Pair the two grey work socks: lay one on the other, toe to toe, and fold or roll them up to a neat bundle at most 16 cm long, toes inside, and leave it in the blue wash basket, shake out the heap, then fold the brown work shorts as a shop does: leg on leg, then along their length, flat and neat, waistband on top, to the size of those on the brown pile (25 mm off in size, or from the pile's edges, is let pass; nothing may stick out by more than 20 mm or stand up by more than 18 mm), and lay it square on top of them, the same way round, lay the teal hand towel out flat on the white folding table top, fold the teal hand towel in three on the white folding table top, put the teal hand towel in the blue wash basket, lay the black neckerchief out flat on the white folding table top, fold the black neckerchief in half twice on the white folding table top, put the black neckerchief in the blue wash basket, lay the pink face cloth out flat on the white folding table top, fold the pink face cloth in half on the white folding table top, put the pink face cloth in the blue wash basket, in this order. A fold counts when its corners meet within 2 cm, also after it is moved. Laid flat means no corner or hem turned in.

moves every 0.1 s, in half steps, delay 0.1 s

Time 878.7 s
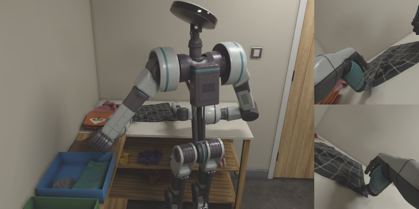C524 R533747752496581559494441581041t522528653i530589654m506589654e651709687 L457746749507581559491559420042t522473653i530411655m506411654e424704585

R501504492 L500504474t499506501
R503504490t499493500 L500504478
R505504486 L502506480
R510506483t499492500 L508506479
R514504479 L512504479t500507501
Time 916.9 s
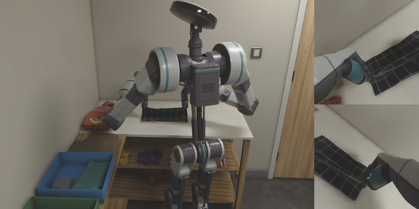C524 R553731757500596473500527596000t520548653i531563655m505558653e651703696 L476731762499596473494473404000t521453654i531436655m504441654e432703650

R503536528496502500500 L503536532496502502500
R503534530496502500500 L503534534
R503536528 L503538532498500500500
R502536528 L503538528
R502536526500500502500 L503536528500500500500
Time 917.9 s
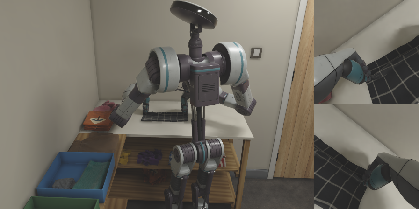C524 R553748770500595469501531595000t520548653i531563655m505558653e648704697 L477747775498595469494469405000t521453654i531436655m504441653e440703659

hold
R500500500
L500500498
hold
hold
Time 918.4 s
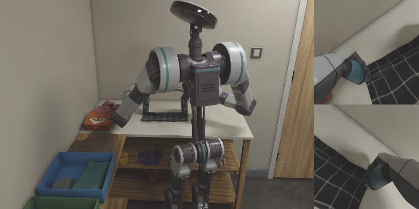C524 R554748770500595469501531595000t520548653i531563655m505558653e648704697 L477748776498595469494469405000t521453654i531436655m504441653e440703659

R500498502
hold
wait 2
R500496496 L500496498
R501490492 L501490494
R499482486 L499484488
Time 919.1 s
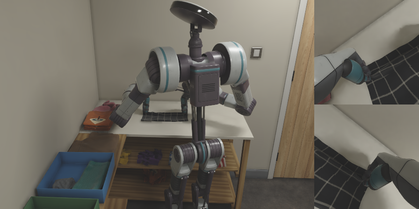C524 R554748769500595469501531595000t520548653i531563655m505558653e648704697 L477747775498595469494469405000t521453654i531436655m504441653e440703659

R500478480502502500500 L498478482
R498472476 L498474478
R498470472 L498470476
R499470470500500500500 L500470474500500500500
R499472470 L498472472
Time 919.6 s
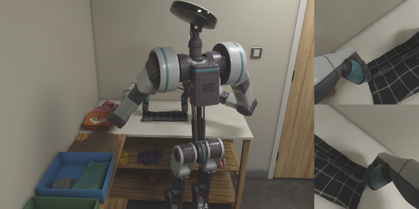C524 R553741764499595470502530595000t520548653i531563655m505558653e650704696 L476741770498595470494470405000t521453654i531436655m504441653e436703655

R497472466502500500500 L497472468502500500500
R495470461 L497470466
R496468459 L497468464
R497470462e508496499 L497470464500500500500
R499480470500500500500 L498478472
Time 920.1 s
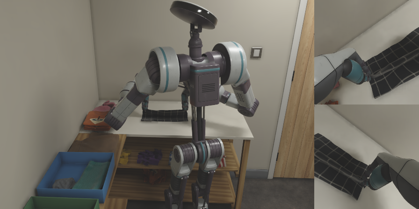C524 R553733754499596472502528596000t520548653i531563655m505558653e652704694 L476733761498596472494472404000t521453654i531436655m504441653e432703649

R500490482 L500490482
R500504500 L500502502
R503516516 L502516518
R503528530 L503528532498500500500
R503534536498498500500 L505534537
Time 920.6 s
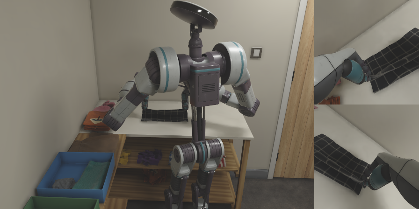C524 R553733753499596472502528596000t520548653i531563655m505558653e653704694 L476733761498596471494471404000t521453654i531436655m504441653e433703650

R503536536 L503536536498500500500
R503536532498500500500 L503536532
R503534528 L501532530
R502532526 L502530526500500500500
R502530522500500500500 L502530522498500500500
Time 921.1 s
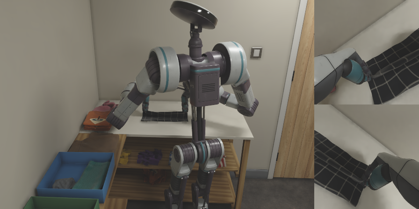C524 R553742762500595470502530595000t520548653i531563655m505558653e651704695 L477742769498595470494470405000t521453654i531436655m504441653e437703656

R502528518 L502528518
R503520514 L503520516
R501514510500500500500 L501514510
hold
L500502500
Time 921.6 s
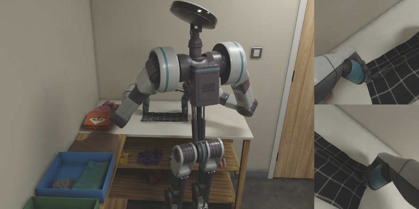C524 R554748766500595469502531595000t520548653i531563655m505558653e650705695 L477748773498595469494468405000t521453654i531436655m504441653e440704658

R502500500
hold
hold
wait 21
Rt506532486i497477489m502493496 Lt504463484i498525489
Rt504520491i498487494m502501498 Lt503476490i498514494m501500498
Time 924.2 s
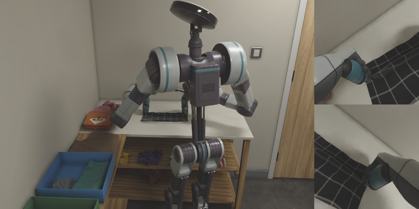C524 R554748766500595469502531595000t520548653i531563655m505558653e650705695 L477747773498595469494469405000t521452654i530435656m504441653e440704658

Rt503500498i499506499m500513501 Lt501498497i500496499m501487501
Rt502487500i499514500m500518501 Lt501512499i501485499m501482501
Rt502484501i499519501m500516501 Lt501515500i500487499m501481501
Ri499514500m501513501 Li500486500
Rt500495501i500505500m501507501 Lt500505500i500494500m501495500
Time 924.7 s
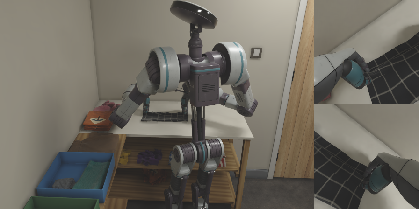C524 R554748766500595469502531595024t522535653i530581655m506579654e650705695 L477748773498595469494469405025t521465653i530421654m505419654e440704658

Ri500500499 Li500498500
Lm500501500
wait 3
L500500502
R500500504 L500500504
R499498508 L501498508502500500500
R499496512502500500500 L501496510504500500500
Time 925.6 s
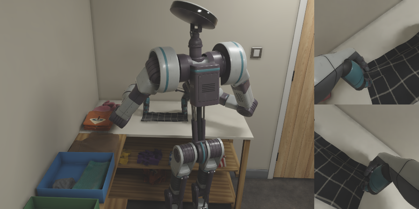C524 R554748766500595469502531595027t522534654i530581654m506582654e649705695 L477747774498595469494469405027t521466653i530419654m506419654e440704658

R501492516504500500500 L501494514506500501500
R502490518506500501500 L500492518506500501500
R502488520508500501500 L500490518506500501500
R502490520508500501500 L500488518506500499500
R500488520506500501500 L502488518506500499500
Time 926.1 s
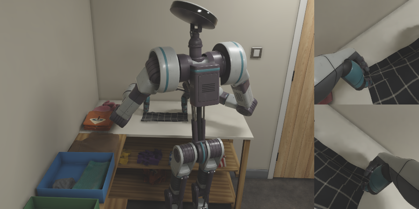C524 R554746771499596474502526596027t522534654i530581654m506582654e650704697 L477745778498596474494473404027t521466653i530419654m506419654e440703660

R502486522506500501500 L502488520508500499500
R502484522508500501500 L502488518508500501500
R502484522510500499500 L501486516508500501500
R500484520510500499500m500499500e505492510 L503482516510500499500
R499482514508500501500 L501482512510500499500
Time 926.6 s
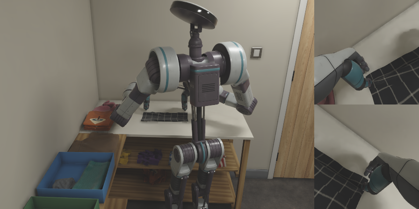C524 R555742777499598480501520598027t522534654i530581654m506582654e650702699 L478742783498598480494480402027t521466653i530419654m506419654e441703661

R501482506508498501500 L500484504508498499500
R502478502510496501500 L500478500508496501500
R504478498510494499500 L502478498510496501500
R504478496508492499500 L504478496510496499500
R506476497508492501500 L503476494508494499500
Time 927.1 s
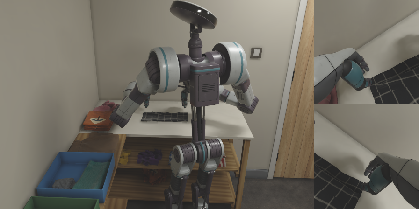C524 R555737778500599488498512599027t522534654i530581654m506581654e653701699 L478737784499599488496488401027t521466653i530419654m506419654e440704658

R506478497508494501500 L503476494508494501500
R506480497506496501500 L505482494506496501500
R504486496504496500500 L505488494504496500500
R504488498 L502490496
R502494500502498500500 L502494498502498500500
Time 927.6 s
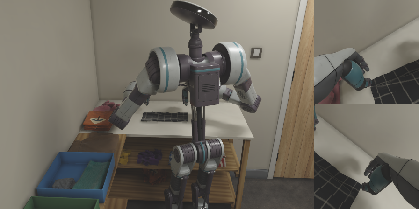C524 R557732778500600494493506600027t522534654i530581654m506581654e657699698 L479732783500600494500494400027t521466653i530419654m506419654e440705656

Le494496499
hold
hold
hold
hold
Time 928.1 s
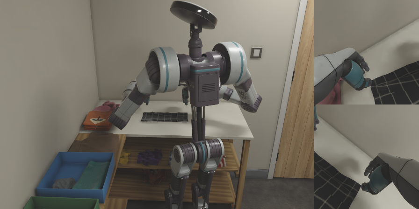C524 R557731778500600495493505600027t522534654i530581654m506581654e657699698 L479731783500600495501495400027t521466653i530419654m506419654e439705656

R499502494 L503502492500502500500
R497504486502502500500 L505504484
R494508475 L510506473502504498500
R493508467502502500500 L515506465504506498500
R491512461502504500500 L518512457504508500500
